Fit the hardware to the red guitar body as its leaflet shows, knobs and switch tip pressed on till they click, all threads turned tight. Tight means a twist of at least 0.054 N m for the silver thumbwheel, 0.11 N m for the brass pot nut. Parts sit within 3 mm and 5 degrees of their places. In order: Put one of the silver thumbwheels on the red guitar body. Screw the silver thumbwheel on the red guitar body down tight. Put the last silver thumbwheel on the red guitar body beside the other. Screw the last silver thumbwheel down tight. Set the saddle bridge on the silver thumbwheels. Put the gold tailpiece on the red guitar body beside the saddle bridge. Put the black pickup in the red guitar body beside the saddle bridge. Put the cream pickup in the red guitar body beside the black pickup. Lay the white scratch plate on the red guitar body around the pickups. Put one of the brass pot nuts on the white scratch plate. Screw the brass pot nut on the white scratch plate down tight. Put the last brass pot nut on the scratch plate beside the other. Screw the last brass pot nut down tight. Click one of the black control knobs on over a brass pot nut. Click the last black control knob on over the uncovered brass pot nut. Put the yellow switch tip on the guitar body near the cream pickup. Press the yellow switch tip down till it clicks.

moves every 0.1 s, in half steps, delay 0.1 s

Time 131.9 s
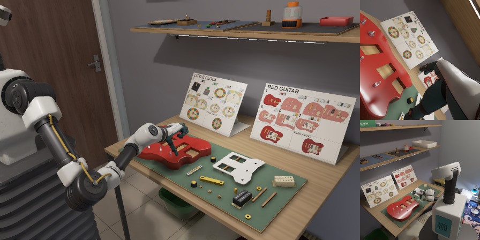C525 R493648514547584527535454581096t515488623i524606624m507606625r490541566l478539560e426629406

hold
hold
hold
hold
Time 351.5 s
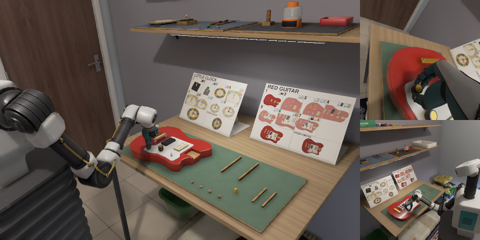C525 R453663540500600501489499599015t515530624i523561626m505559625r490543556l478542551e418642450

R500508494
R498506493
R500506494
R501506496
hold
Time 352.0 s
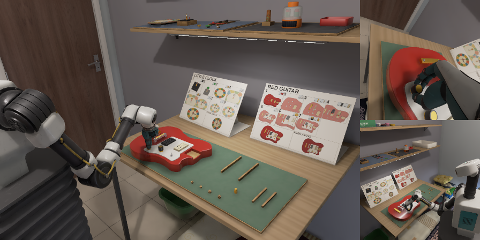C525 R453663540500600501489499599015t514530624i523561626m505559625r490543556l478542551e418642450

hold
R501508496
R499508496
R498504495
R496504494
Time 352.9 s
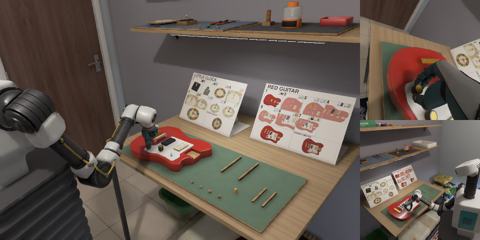C525 R452663540500600501489499599015t514530624i523560625m505559625r490543556l478542551e418642450

R501506496
R501508496
hold
R499508497
R497506497
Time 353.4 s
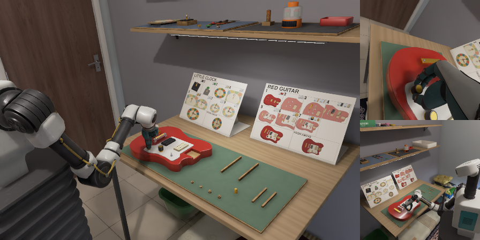C525 R453663540500600501489499599015t514530624i523560625m505559625r490543556l478542551e418642450

R499504497
R503504499
Rt504525491i498485495
R501506496
hold
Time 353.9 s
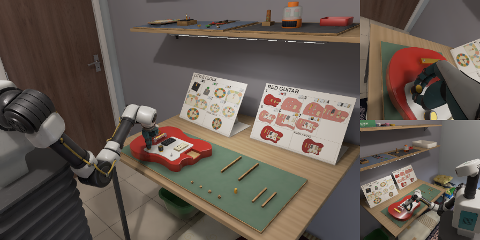C525 R453663540500600501489499599015t514529624i523560625m505558625r490543556l478542551e418642451

R501508496
R501506498
R501504498
hold
R501504496
hold
R503506497
hold
R503502499
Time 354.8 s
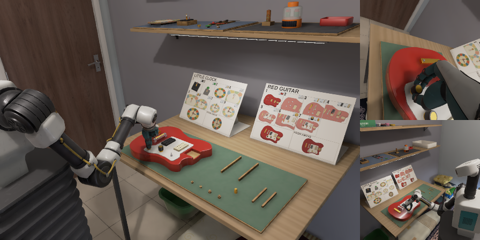C525 R453663540499600501489499599015t514529624i524560626m505558625r490543556l478542551e418642451

hold
hold
R503504499t505532486i497481492m500488494
R501508498t506537482i496479490m500486493
R501514498t506538482
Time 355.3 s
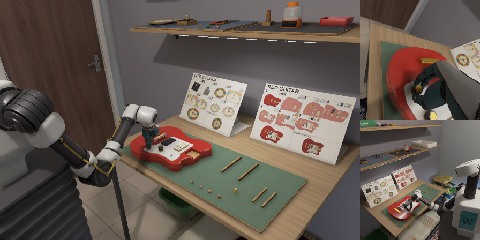C525 R453663540499600501489499599014t514529624i524559626m506558625r490543556l478542551e418642451

R501520498i497479490
R499524496
R499526496
R498528495
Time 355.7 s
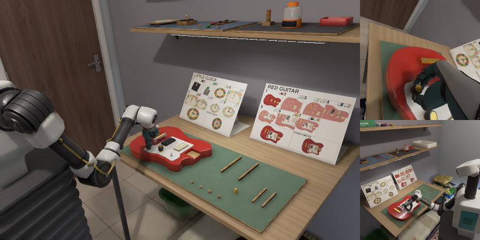C525 R453664540500600502489498599013t512530624i526558625m507557624r490543556l478542551e418642451

R496526494499500502500i494482492
R496528492t508537483i494483494m499486493
R496528492
R494530494
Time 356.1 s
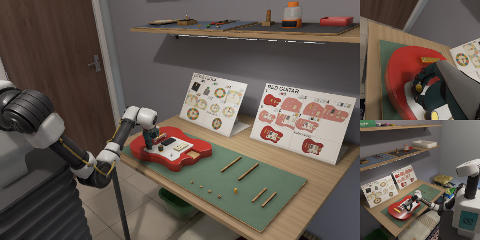C525 R454665540501600503489498599011t511531623i527558625m508555623r490543556l478542551e418642450

R492530493
R491528490
Rt510536484i494483492m496490495
hold
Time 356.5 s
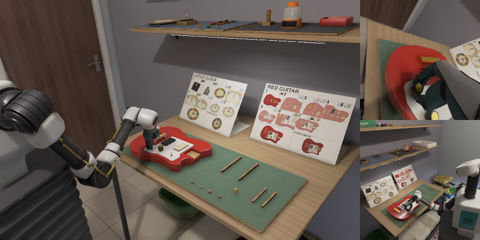C525 R454666541501600503489497599009t509531623i527558625m509553622r490543556l478542551e418642450

hold
hold
R500514494
R502506494t510526490i495487495m501493496
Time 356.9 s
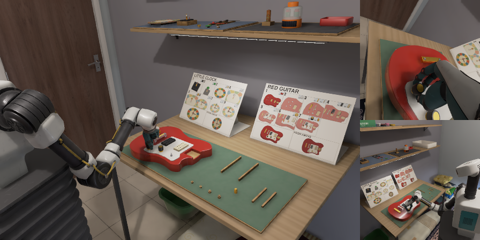C525 R453666540500600503489498599007t506533622i526558625m504552621r490543556l478542551e418642450

R502504494t503509498i498495499m501497499
R501504496t500498500i500500499m500501500
Rt500496500i501502500m499503500
Rt500495500i500504500m499505500
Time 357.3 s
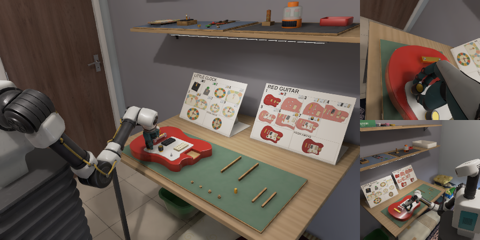C525 R453665540499600501489499599010t506532623i527560625m504553622r490543556l478542551e419642450

R502504494t505488501i500513500m500517502r500498503l500499504
Rt507489502i497515500m501518503r500497504l500499503
Rt507494501i497515499m502513502r500498506l501498506
Rt506498501i497505500m502505501r500499503l500500503
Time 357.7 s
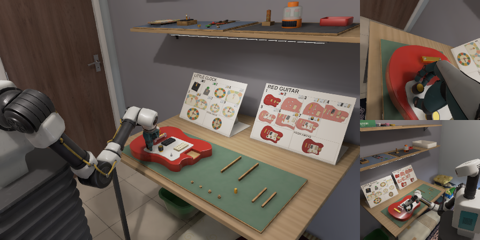C525 R453666540499600501488499599035t511522624i525573625m504569624r490541559l478540554e419642450

Rt505499501i499499501r500500502l500500503
R501500496i500496501r500500502l500500502
R501484496
R506462496t502500500r500500502
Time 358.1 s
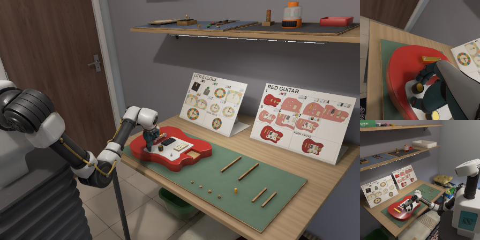C525 R453665540499600501488499599038t516520625i524573626m506572625r490540563l478540558e419642450

R519440488501502496500t499501500r500500502l501500501
R534432476503504491500r500500502
R557440459506508483500r500500502
R575458444506510477500l500499501
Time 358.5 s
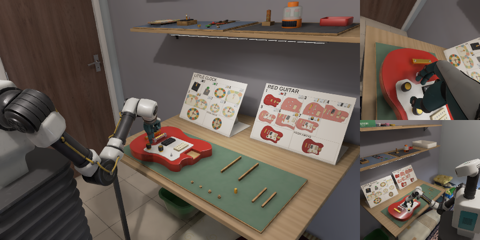C525 R458652537504600503490498599037t516521625i524573625m506572625r490540565l479540559e422641451

R588478432508510473500
R590494428508510471500
R588504421511510470500
R584506420511510470500
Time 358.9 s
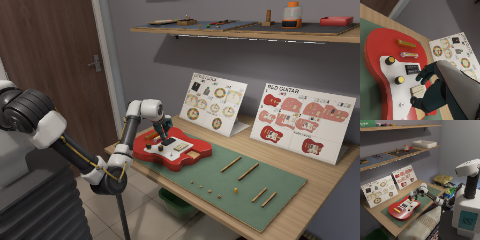C525 R476647524525597507496493600036t515521625i524573625m506572625r490540566l479539560e434641436

R579506418510510472500
R574506420510510474500
R563506427509508476500
R550504437509506480500
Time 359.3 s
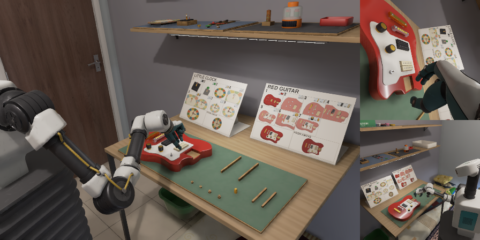C525 R492648509544589512501487599036t515521625i524573625m506572625r490540566l479539560e445636409

R536508453507506486500
R524512470503504491500
R512510483
R506504489
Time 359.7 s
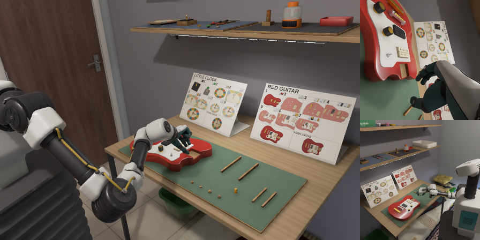C525 R499649502552584514502483598036t515521625i524573625m506572625r490540566l479539560e450628394

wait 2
Rt500499500i500501500
Rt499492501i498510502m500492496
Rt499481501i495522501m499476477
Rt500472499i495528499m500474462
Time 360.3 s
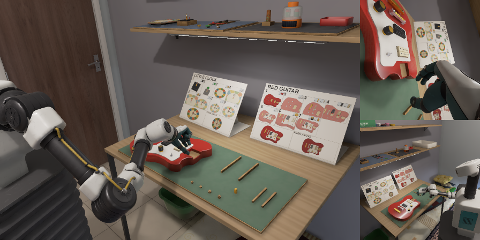C525 R499649502552584514502483598038t515519625i523575626m506570624r490540566l479539560e450628394

Rt501474497i494523496m500482458
Ri495512497m501493475
Rt500493498i497504498m501500488
Rm500500495
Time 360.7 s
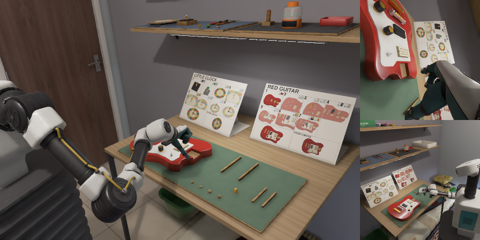C525 R499649502552584514502483598068t515490623i516603625m506544580r490540566l479539560e450628394

hold
Ri500503499
Rm500500499
hold
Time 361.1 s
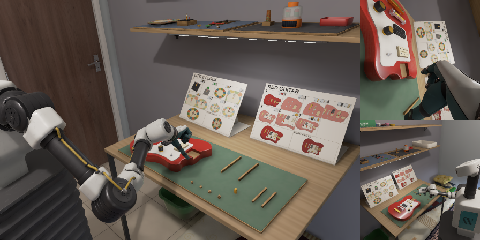C525 R499649502552584514502483598070t515488623i515602625m506544575r490540566l479539560e450628394

hold
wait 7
R517498483501502504500t500513502i500493501
R533492474499504508500t500517499i500488501
R551494459498506510500t500516497i500488501
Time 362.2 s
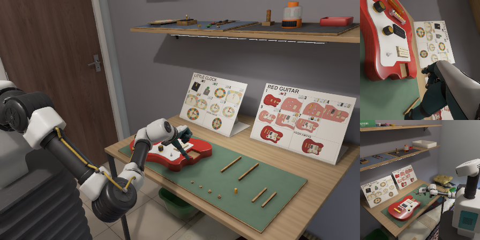C525 R500649501551585513503483598068t515490623i515602625m506544574r490540566l479539560e452626393

R565500449498508510500t500512490
R576502438496510505500t501512484i500493490
R578502430492510497500t501511487i500491486
R578502426492512497500t501513491i501490483
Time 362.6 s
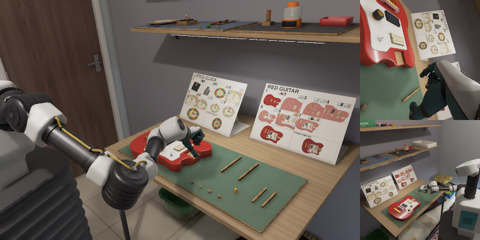C525 R512648493546588509509485598040t516511615i515588625m506544574r490540566l479539560e463608386

R573504427493512502500t501510497i501490489
R564510436495508513500t500506499i501490495
R552514444499506525500t500504500i501490499e521448514
R547514447501506532500t501505500i501495500e512480515
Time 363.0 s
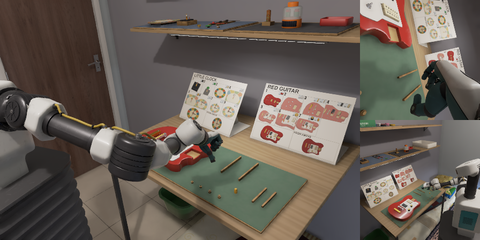C525 R528649481544590501516491598021t517524607i516574608m506544574r490540566l479539560e471587384

R545518446500506534500i501495500
R541526451500504536500t500497499i500497499
R539534457501502539500t499502498i501490497m500500498r500500498l500501498
R536546460500502536500t500501500i500498500m501500500r499500500l501500500
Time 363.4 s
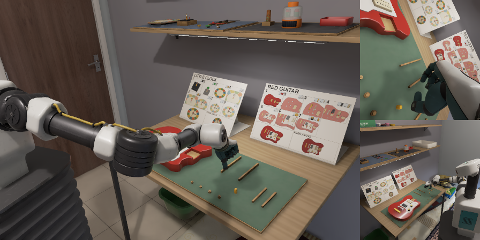C525 R538654471522598500523495597013t518527607i518567608m506544574r490540566l479539560e472590387

R536558460498504529500m500500501r500500501
R526562469498502518500t500503499i500498499m500500501r500500501l501500500
R518562481498502510500t500501500i500501500l500500501
R510552489
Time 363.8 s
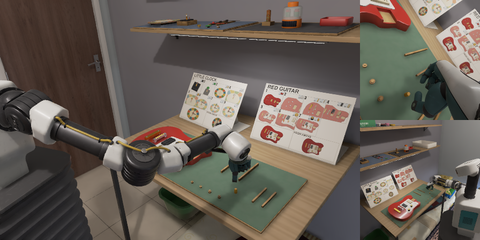C525 R544664464500600500526500597010t517529606i518564607m506544574r490540566l479539560e470605402

R507542492t500499501
R505526493498500499500
Rl500500499
Ri500500501
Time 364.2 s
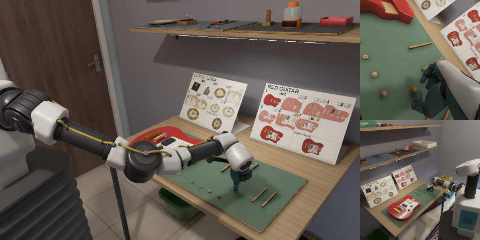C525 R544673463499600499526501596010t517529606i518565607m506544574r490540566l479539560e470609409

hold
hold
R505510498
R507518498503498499500
R507526498
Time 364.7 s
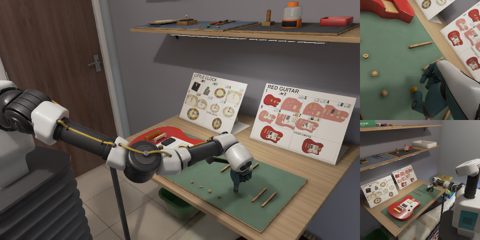C525 R544673463499600499526501596010t517529606i518565608m506544574r490540566l479539559e470609409

R507532498503500499500
R507530498
R505524498
R505518498
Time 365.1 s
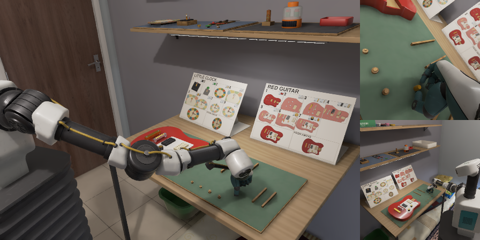C525 R545678463500600500526500597010t517529606i518565608m506544574r490540566l479539559e469610413

R505516498t500503500i500496500
Rt500505500i500495500
Ri500495500
Ri501494500
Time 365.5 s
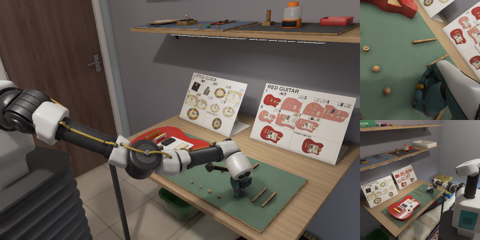C525 R544680463500600500526500597005t517533606i518561608m506543574r490540566l479539559e469610415

Ri501494500
Rt500501500i501494500
Rt500500499i500498498
Rt501504497i501496496m500500497r500500497l500501498
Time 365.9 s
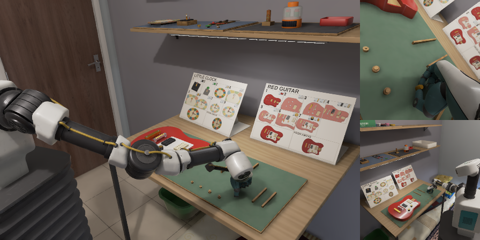C525 R544680463500600500526500597002t517533607i519557609m506543574r490540566l479539559e469610415

Rt502508495i502493494l501500497
Ri501494496m500500497r500500497l501501497
Rt501509496i501491496m500500497r500500497l501501498
R507502498t501508497m500500497r500500497l501501498
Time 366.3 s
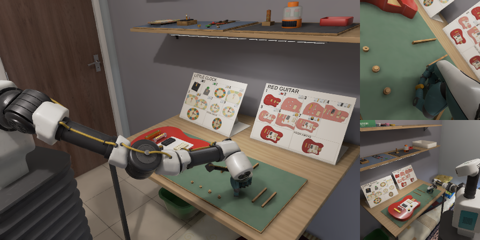C525 R544680463500600500526500597000t518535605i519557607m506544571r490540563l479540556e469610415

R507496498m500500497r500500497l500500498
R505488498m500500497r500500497l500500498
R503482497
R503476497m500500497r500501497l500501498
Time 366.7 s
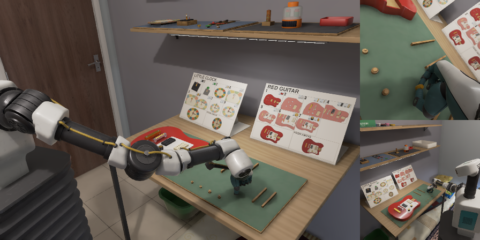C525 R545678463500600500526500597000t518535606i519556608m506544567r490540559l479540554e469610413

R503472497
R503480497
Rm500501498r499501499l500501498
hold
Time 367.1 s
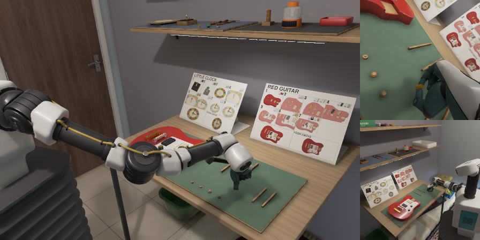C525 R544672463501600500526500597000t518535606i519556608m506544565r490541557l478541552e470609408

hold
Rr500502499
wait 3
R504506499
hold
hold
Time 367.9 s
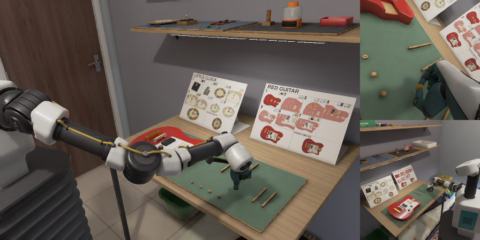C525 R544672463500600500526500597001t518535606i519556608m506545563r490543556l478542551e470609408

hold
R503478497
R500452500
R491430512503500499500
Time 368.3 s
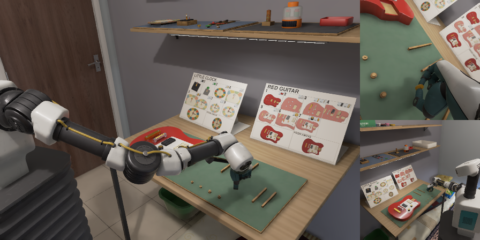C525 R544671463500600500526500597001t518535606i519556608m506545563r490543556l478542551e470608407

R480426527506500496500
R473438535514498490500
R466458536521498484500
R463470531523500483500
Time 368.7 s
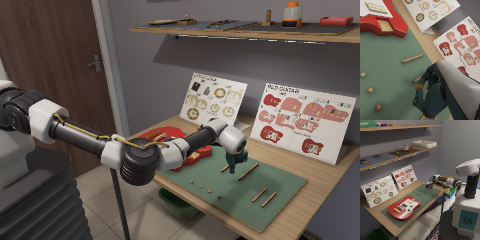C525 R541655469505600505526494596001t518535606i519556608m506545563r490543556l478542551e471598394

R466472528523500485500
R478482520517500489500
R488492510512500491500
R502496501509502493500e519418530
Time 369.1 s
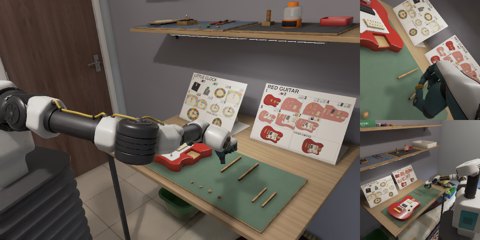C525 R534650477516597518524478594001t518535606i519556608m506545563r490543556l478542551e474579387

R497498509513500494500
R487502506519506511500e508466518
R484504498518508515500e490534481
R497490497509492488500e487542476
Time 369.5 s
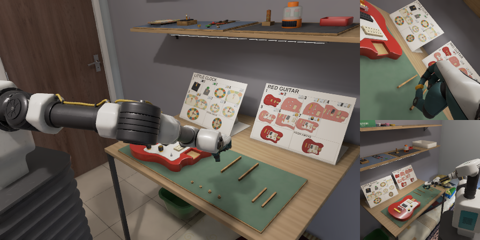C525 R530650483517595527526469591001t518535606i519556608m506545563r490543556l478542551e475573389

R499484496502486477500
R489494502504490484500
R487496506511498493500
R487494508512500496500
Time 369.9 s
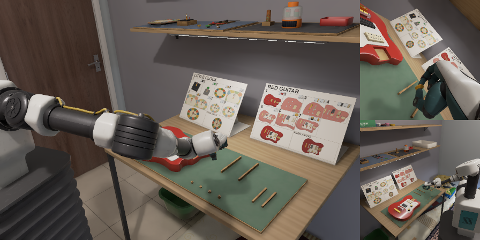C525 R527648485522592533520463591001t518535606i519556608m506545563r490543556l478542551e473579385

R465496526510500497500
R436500553509500503500
R411500574507498509500
R403500580502494511500
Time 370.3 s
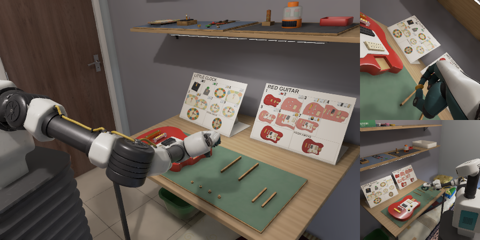C525 R520648492523589539520456588001t518535606i519556608m506545563r490543556l478542551e468594382

R411500574489496513500
R428498559476498515500
R437498550466498517500
R436508547460498517500
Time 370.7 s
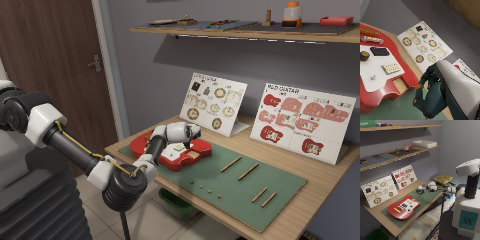C525 R501647509514593533522465591001t518535606i519556608m506545563r490543556l478542551e459619394

R427520548459498515500
R429534544462500510500
R447552528476500506500
R473564509490500503500
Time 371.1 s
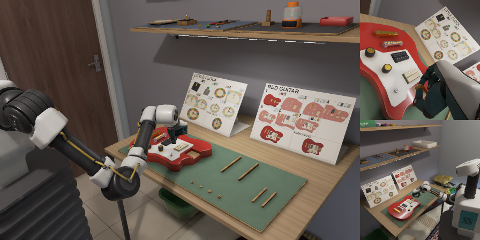C525 R486651519504600506523493597001t518535606i519556608m506545563r490543556l478542551e446636424

R493560495
R503542492
R504524495
hold
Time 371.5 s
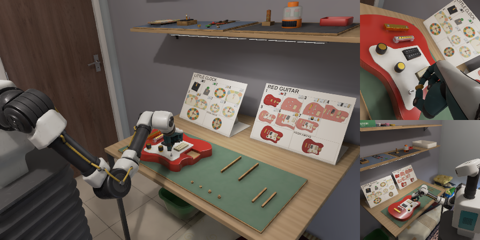C525 R482661521503600502523498597001t518535606i519556608m506545563r490543556l478542551e438640429

hold
hold
hold
hold
R503502492
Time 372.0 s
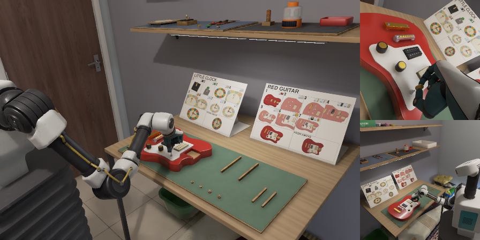C525 R482662521503600502523498597001t518535606i519556608m506545563r490543556l478542551e438640429

R503502492
R505502493
R504502495500500500500
hold
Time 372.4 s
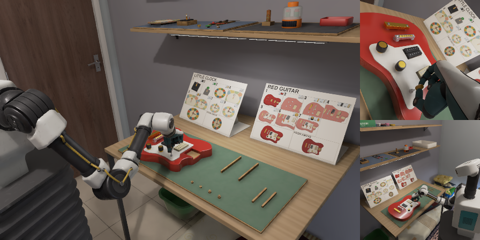C525 R482662521503600502523498597001t518535606i519556608m506545563r490543556l478542551e438640428

hold
R501506496t501508497i502491494
R503508497502500501500
R503510497
R503510497502500501500
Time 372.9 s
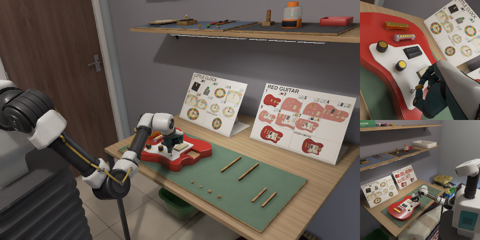C525 R482663521502600502523498597001t518535606i519556608m506545563r490543556l478542551e438640428

R503510497
R503508497
R501508496
R501508496
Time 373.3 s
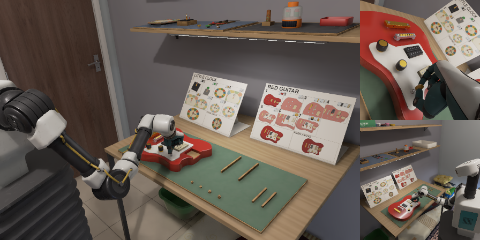C525 R482664521502600502523497597001t518535606i519556608m506545563r490543556l478542551e438640428

R502510494
R504508495
R504508495
R501500496
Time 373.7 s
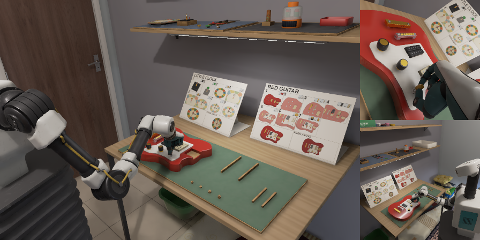C525 R482665521502600502523497597001t518535606i519556607m506545563r490543556l478542551e437640428

hold
hold
hold
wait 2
R504502495
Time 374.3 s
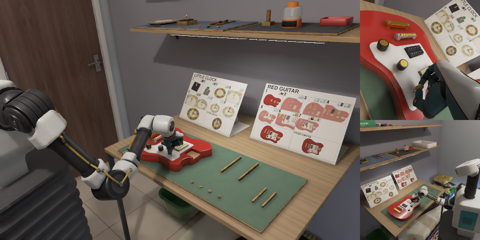C525 R482665521502600502523497597001t518535606i519556607m506545563r490543556l478542551e437640428

R504500495
R504498495
R502500490503502499500
R500502487503502497500
R502506490
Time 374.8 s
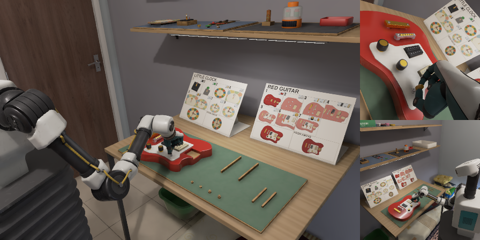C525 R482665520503600503524496597001t518535606i519556607m506545563r490543556l478542551e437640427

R504508495
R503512497
hold
R501506496
